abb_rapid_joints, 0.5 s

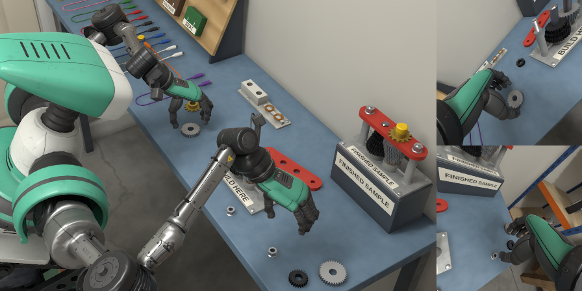R joints -7 109 62 109 78 -93 65, 581 -367 108, 2 -2 -100, 83 -55 2, 51, tips 15 13 124, 21 80 126, 4 79 125, -12 80 122, -28 82 110. L joints 131 45 -75 132 74 -96 81, 492 62 41, 3 -1 -100, -100 7 -3, 62, tips 15 -8 125, 21 -86 126, 4 -86 126, -12 -86 122, -28 -88 109. Torso joints 27. Base. Camera 206 -1052 1001, 23 70 -67, 95 -31 1
T_ROB_R: MoveAbsJ [-7.0,109.2,61.8,109.5,78.1,-92.8,64.8], vmax, fine, tool0;
T_ROB_R: g_MoveTo 51.2;
T_ROB_R: Set_thumb [14.6,13.5,124.4];
T_ROB_R: Set_index [20.9,79.9,125.7];
T_ROB_R: Set_middle [3.7,79.4,125.2];
T_ROB_R: Set_ring [-12.3,80.1,121.6];
T_ROB_R: Set_little [-27.8,81.9,109.6];
T_ROB_L: MoveAbsJ [131.0,44.7,-75.2,132.2,74.3,-96.4,81.0], vmax, fine, tool0;
T_ROB_L: g_MoveTo 62.4;
T_ROB_L: Set_thumb [15.1,-8.3,124.7];
T_ROB_L: Set_index [21.3,-85.7,125.8];
T_ROB_L: Set_middle [3.7,-85.8,125.6];
T_ROB_L: Set_ring [-12.3,-85.7,121.8];
T_ROB_L: Set_little [-27.8,-88.4,109.2];
Set_torso [27.3];
Set_base [0.0,0.0,0.0];

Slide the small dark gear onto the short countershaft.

T_ROB_R: MoveAbsJ [-8.9,103.8,55.1,107.5,67.7,-94.1,74.3], vmax, fine, tool0;
T_ROB_R: g_MoveTo 51.6;
T_ROB_R: Set_thumb [14.7,12.8,124.4];
T_ROB_R: Set_index [20.9,80.3,125.6];
T_ROB_R: Set_middle [3.7,79.3,125.2];
T_ROB_R: Set_ring [-12.3,79.6,121.6];
T_ROB_R: Set_little [-27.8,82.1,109.6];
T_ROB_L: g_MoveTo 62.5;
T_ROB_L: Set_thumb [15.2,-8.7,124.7];
T_ROB_L: Set_index [21.2,-85.4,125.8];
T_ROB_L: Set_middle [3.7,-85.5,125.7];
T_ROB_L: Set_ring [-12.3,-85.4,121.8];
T_ROB_L: Set_little [-27.9,-88.6,109.1];
Set_base [0.0,-0.1,0.0];
